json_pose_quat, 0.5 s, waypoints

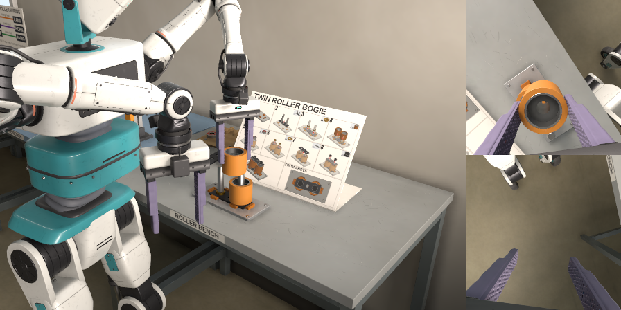R 422 -127 1003, 0 0 -100, 61 79 0, 83. L 339 261 982, 0 0 -100, -61 -79 0, 69. Base. Camera 930 -802 1519, -45 80 -40, 87 49 1
{"right": {"position": [0.422, -0.127, 1.003], "rotation": [0.000, -0.321, -0.947, 0.000], "gripper": 0.083}, "left": {"position": [0.339, 0.261, 0.982], "rotation": [0.001, 0.946, -0.325, 0.001], "gripper": 0.069}, "base": [0.000, 0.000, 0.000]}

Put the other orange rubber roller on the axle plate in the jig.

{"left": {"position": [0.338, 0.261, 0.984], "gripper": 0.059}, "base": [-0.020, -0.002, 0.191]}
